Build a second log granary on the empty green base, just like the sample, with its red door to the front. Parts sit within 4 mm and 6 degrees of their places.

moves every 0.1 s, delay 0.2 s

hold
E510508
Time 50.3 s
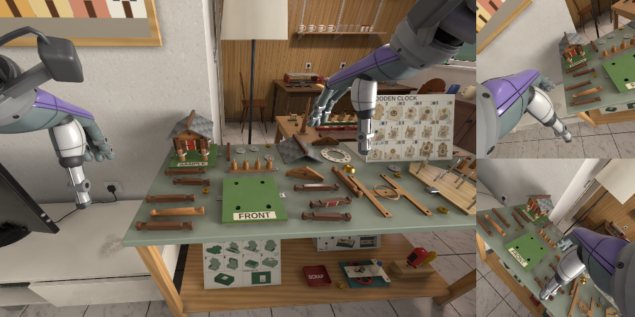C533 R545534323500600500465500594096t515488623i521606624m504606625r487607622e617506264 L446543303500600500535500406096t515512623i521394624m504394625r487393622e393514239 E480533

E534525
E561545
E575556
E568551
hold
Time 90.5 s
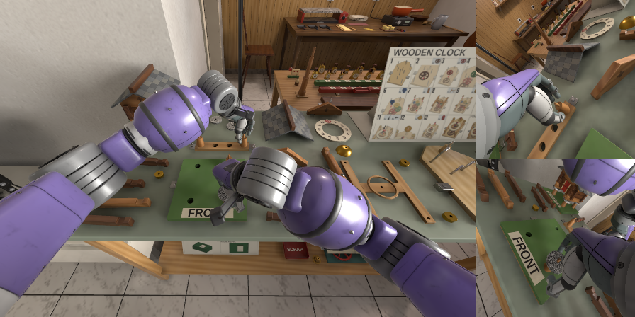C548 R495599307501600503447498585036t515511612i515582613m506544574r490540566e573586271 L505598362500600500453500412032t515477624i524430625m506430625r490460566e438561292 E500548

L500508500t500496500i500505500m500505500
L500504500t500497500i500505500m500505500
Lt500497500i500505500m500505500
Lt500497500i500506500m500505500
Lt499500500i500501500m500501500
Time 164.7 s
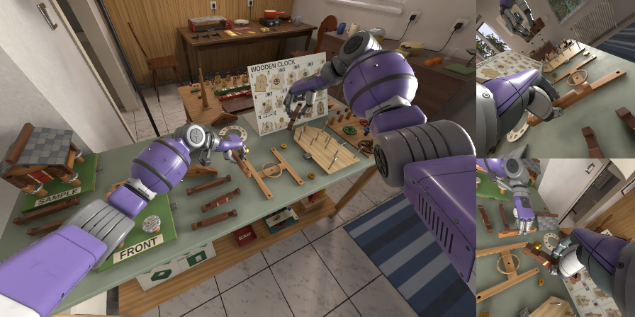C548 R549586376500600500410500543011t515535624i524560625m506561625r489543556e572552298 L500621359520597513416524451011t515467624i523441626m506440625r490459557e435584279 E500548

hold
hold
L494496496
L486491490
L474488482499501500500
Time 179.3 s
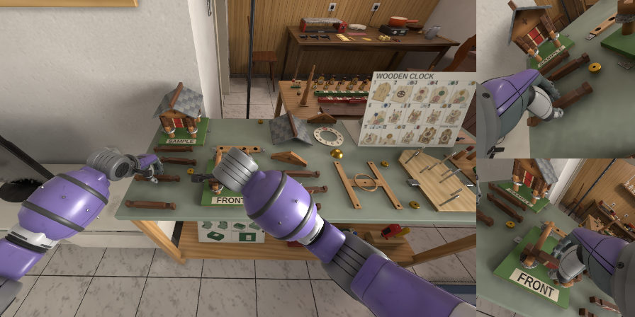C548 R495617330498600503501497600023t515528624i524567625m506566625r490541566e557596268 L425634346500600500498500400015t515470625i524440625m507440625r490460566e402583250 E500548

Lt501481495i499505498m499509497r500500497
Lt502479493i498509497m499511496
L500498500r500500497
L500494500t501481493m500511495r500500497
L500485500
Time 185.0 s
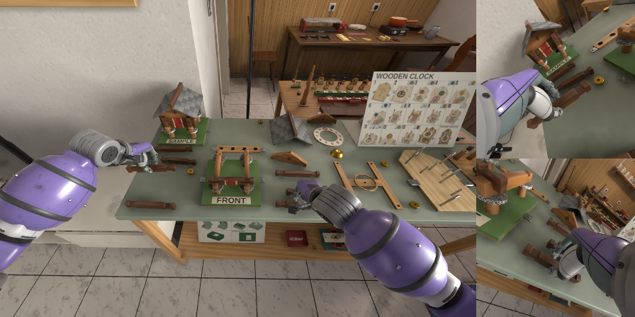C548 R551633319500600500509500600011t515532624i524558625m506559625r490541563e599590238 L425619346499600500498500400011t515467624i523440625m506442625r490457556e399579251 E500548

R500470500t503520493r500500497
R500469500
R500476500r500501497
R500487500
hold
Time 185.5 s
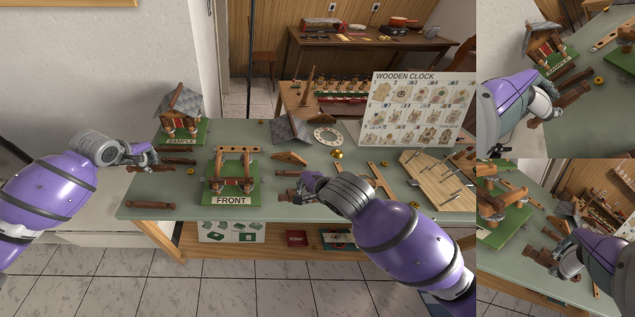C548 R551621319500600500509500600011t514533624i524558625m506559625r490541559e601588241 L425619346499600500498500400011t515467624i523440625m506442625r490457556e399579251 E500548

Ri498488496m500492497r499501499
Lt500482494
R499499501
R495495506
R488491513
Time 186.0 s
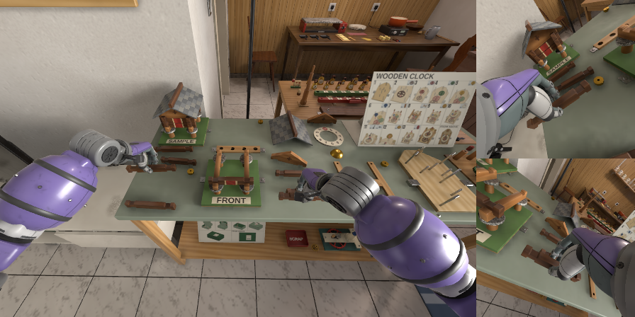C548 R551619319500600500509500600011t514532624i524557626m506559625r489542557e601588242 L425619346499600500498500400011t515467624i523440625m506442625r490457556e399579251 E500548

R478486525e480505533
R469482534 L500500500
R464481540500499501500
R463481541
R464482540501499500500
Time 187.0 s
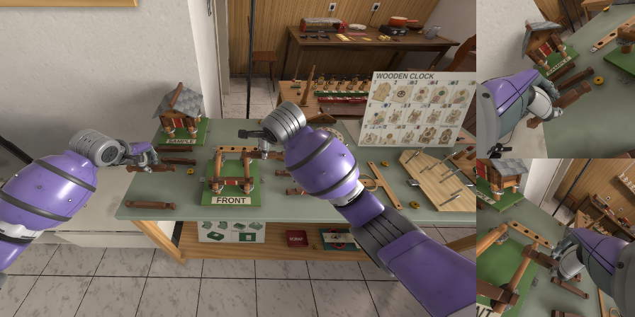C548 R517604352499600500507500600011t514532624i524557626m507559625r489543556e566584279 L425619346499600500498500400011t515467624i523440625m506442625r490457556e399579251 E500548

R454509517501498500500e465490513
R463513513
R478514508
R491514503501500501500
R499509500
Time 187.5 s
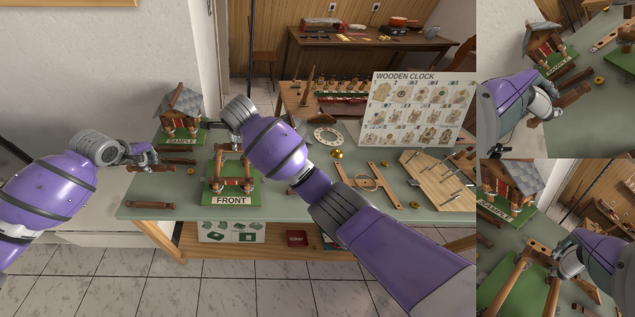C548 R497607361499600500504500600011t515532624i524557626m507559625r489543556e550580286 L425619346499600500498500400011t515467624i523440625m506442625r490457556e399579251 E500548

hold
hold
R500503500
R500505500501501501500
R501506500
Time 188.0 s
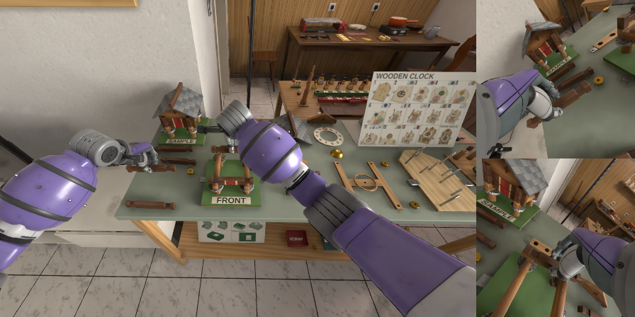C548 R495611361499600501504499600011t515532624i524557626m507559625r489543556e548581285 L425619346500600500498500400011t515467624i523440625m506442625r490457556e399579251 E500548

R501506500
R500507500
R500508499
R500508499t505520493
R500508500
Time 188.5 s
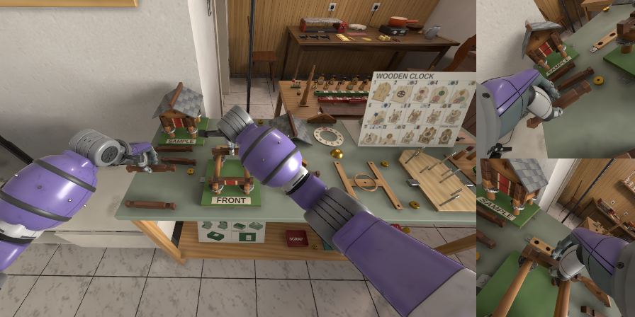C548 R495614361498600501505499600011t515532624i524557626m506559625r489543556e549582284 L425619346499600500498500400011t515467624i523440625m506442625r490457556e399579251 E500548

hold
R500502500
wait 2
Rt502510498i498494498m500496499
Rt499500500i500499500m500499500
Rt500499500i500501500m500501500
Rt500499500i500502500m500502500 Lt499482494m500513493
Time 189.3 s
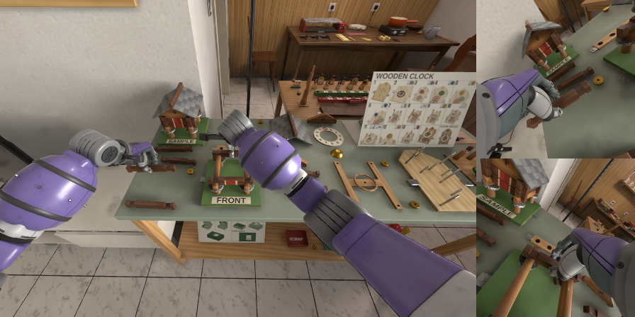C548 R495616361498600502505498600012t515531625i524558626m507559625r489543556e549583284 L425619346499600500498500400011t515467624i523440625m506442625r490457556e399579251 E500548

Rt500499500i500502500m500502500
Rt500498500i500503500m500503500
Rt500495500i500507500m500505500r500498504
Rt500497500m500505500r501497506
Rt500499500r501497507
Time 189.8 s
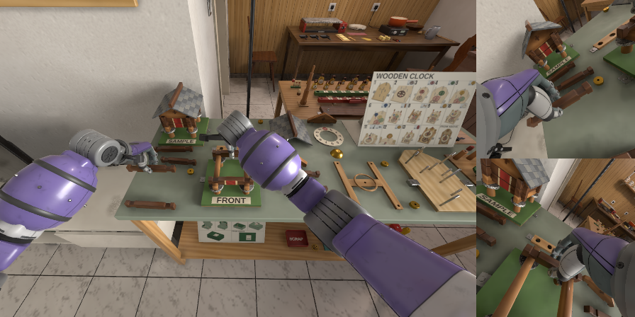C548 R496616361498600501505499600020t515528625i524562626m507563625r489543556e549583283 L425619346500600500498500400011t515467624i523441625m508442625r490457556e399579251 E500548

Rr500499506
R500494500t500501500r500500504 L502498500500501500500
R500485500 L505494500500504500500
R501479500r500500501 L511489500500509500500
R504482500r500500501 L518486500500515499500
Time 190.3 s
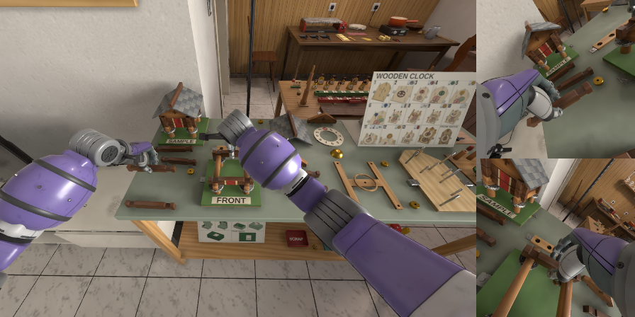C548 R496613361498600502505499600024t515527625i524567626m507566625r490540565e549582284 L426618346499600500495500400011t514467624i523441625m508442625r490457556e398578252 E500548

R514486498t500498500i500502500m500502500 L523485500500518499500t499481493
R529489495 L524484500500519500500
R542491493e535503494 L525484500500520500500i500505498
R549493492499499499500e541502492 L525484500500520499500
R553496492 L525485500500520499500
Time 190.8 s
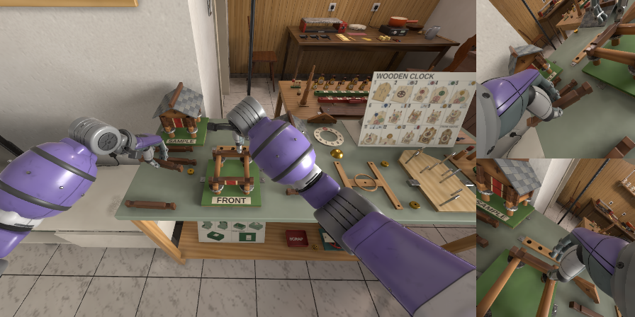C548 R504606360498600502505498600028t515525625i524568626m507568625r490540566e554582284 L436611346500600500468500405011t514467624i523441624m508442625r490457556e398576255 E500548

R554500492 L524485500500520499500
R552505492 L524484500500520500500t500480493i499504499
R552512492 L524485500500520500500
R552516492499499499500 L525488500500520499500
R552518492 L525493500500520499500
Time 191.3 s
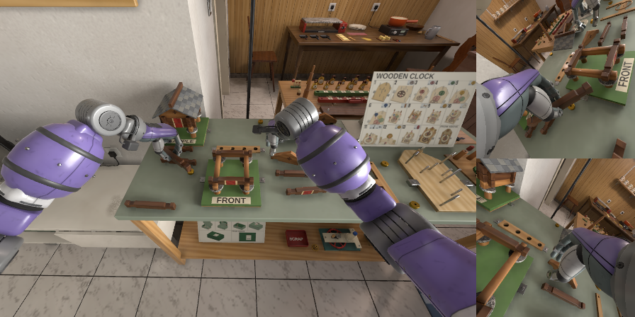C548 R532606356499600501504499600028t515525625i524569626m507568625r490540566e575584277 L449603346500600501436501423011t514467624i524441624m508442625r490457556e401573263 E500548

R546519493 L525497500500520500500
R539521494 L525500500500520500500
R527520495e517498485 L524502500500519499500
R512516498 L523502500500519499500t501481493m497513493
R504511499 L524502500500520500500
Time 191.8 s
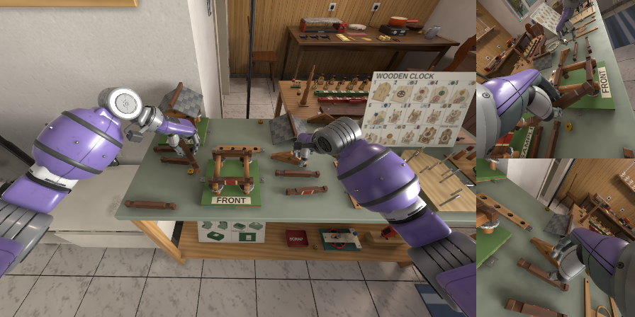C548 R556617352499600500503500600028t515525625i524569626m507568625r490540566e593584263 L464601346501600500411502455011t514467624i524441625m508442625r490457556e409572274 E500548

L524502500500520500500
R500501500 L525502500501519500500m500512494
L525502499501519499500
L522504499500518500500
R500500500 L519508500500516500500
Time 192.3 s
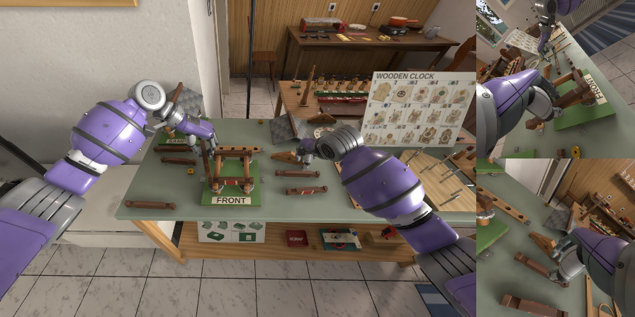C548 R557620352499600500503500600028t515525625i524569626m507568625r490540566e593584262 L476602346502600501401502486011t515467624i524440625m505442624r490457556e418571281 E500548

L514511501500512500500
L507513500
L502510500
hold
hold
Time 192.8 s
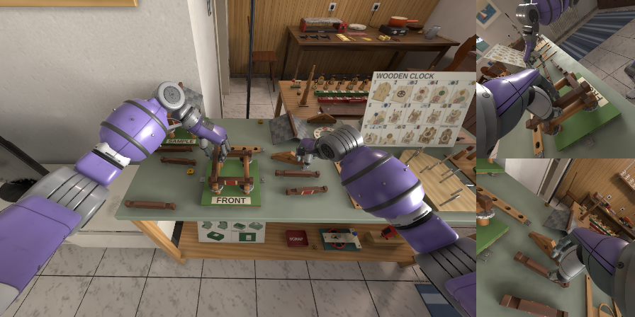C548 R557620352499600500503500600028t515525625i524569626m507568625r490540566e593584262 L483607346502600500400502507011t515467624i524440625m506442624r490457556e427571286 E500548

hold
L500502500499501500500
L500505500497501501500
L501506500497501501500
L500506500497501501500
L500507500
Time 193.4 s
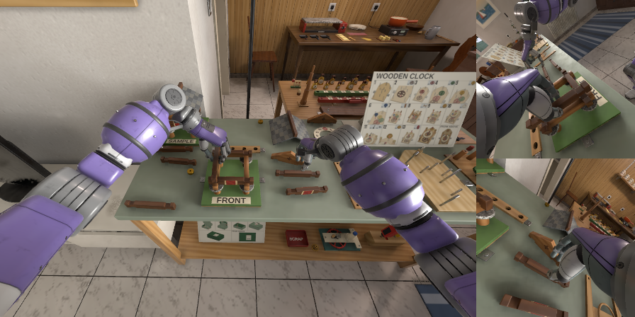C548 R557620352499600500503500600028t515525625i524569626m507568625r490540566e593584262 L483609346502600498400502508011t515467624i524440625m506442624r490457556e429570287 E500548

L500508500
L500509500
L500508500
L500505500
Lt500481494i499506498
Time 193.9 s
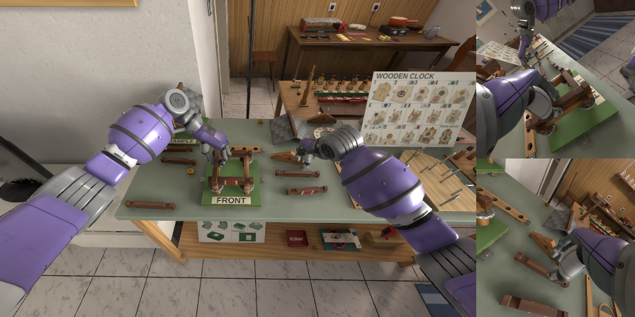C548 R557620352499600500503500600028t515525625i524569626m507568625r490540566e593584262 L483613346501600495400501509011t515467624i524440625m506442624r490457556e430571287 E500548

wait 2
Lt500490497i500503499m500506497
Lt500500499i500499500m500501500
Lt500501500m500499500
Lt500501500i500498500m500498500
Lt500501500i500498500m500498500
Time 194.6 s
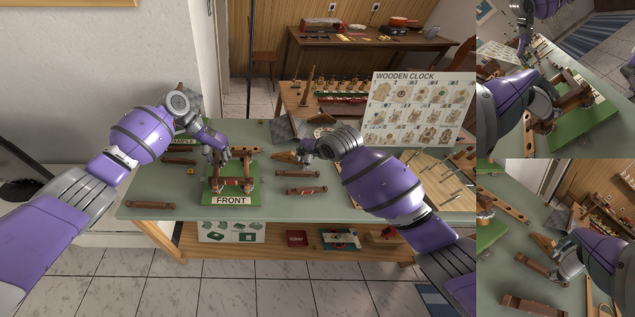C548 R557620352499600500503500600028t515525625i524569626m507568625r490540566e593584262 L483613346501600496400501509014t515469624i524439625m506441625r490457556e430571287 E500548

Lt500502500i500497500m500497500
Lt500504500i500497500m500497500
Lt500503500m500496500r500501502
Li500498500m500497500r500501505
Lm500497500r500502506
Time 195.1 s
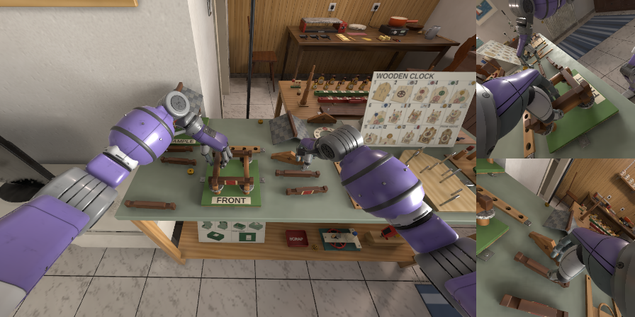C548 R557620352499600500503500600028t515525625i524569626m507568625r490540566e593584262 L483613346501600496400501508022t515473624i524435625m506437625r490458557e430571287 E500548

R500504500 Lr500502506
R500511500 Lr500501505
R500517500
R500520500
R500520500
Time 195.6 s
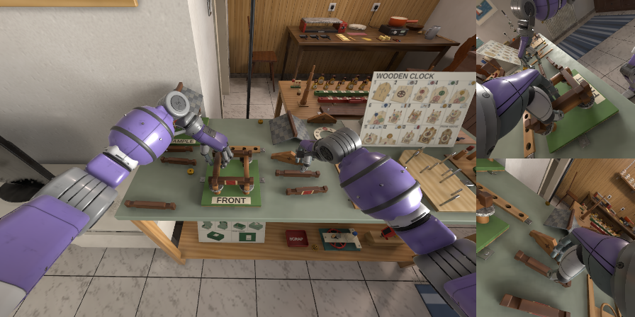C548 R557623352499600500503500600028t515525625i524569626m507568625r490540566e593585262 L483613346501600496400501508024t515473624i524434625m506434625r490460565e430571287 E500548

R500518500
R500515500t500507500i500493500m500495500
R500513499
R500508500t500506500i500493500m500495500
R500504500t500506500i500493500m500495500
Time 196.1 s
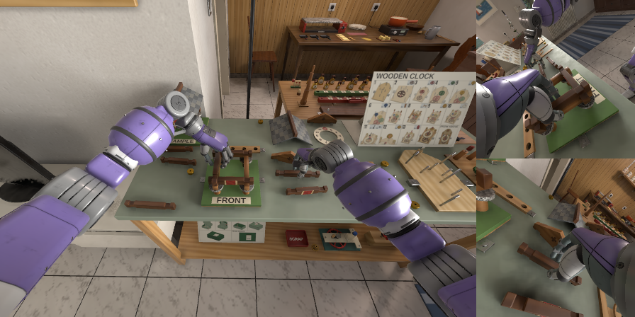C548 R557632352499600500503500600022t515528625i524565626m507566625r490540566e591587260 L483613346501600496400501508024t514473624i524434625m506434625r490460566e430571287 E500548

Rt500505500i500493500m500495500
Rt500500499i500498499m500495500
Rt501506498i499494498m499498499
Rt502515495i498492497m499496497r500500498
Rt503523492i498489496m499493496r500500497
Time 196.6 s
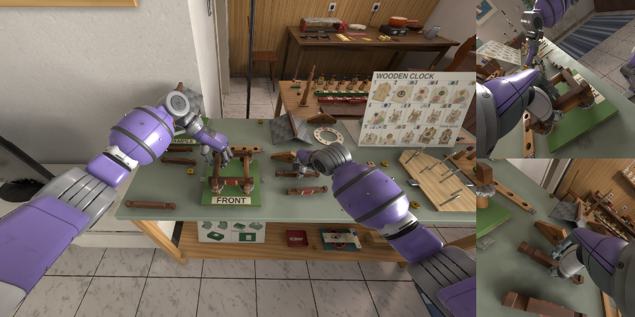C548 R557634352499600500503500600013t515531625i524559626m507559626r490540566e590588259 L483613346501600496400501508024t515473624i524434625m506434625r490460566e430571287 E500548

Rt503524492i497488496m500492496r500500497
Rt503522492m500491496r500500497
Rr500500497
R500498500r500500497
R500494500
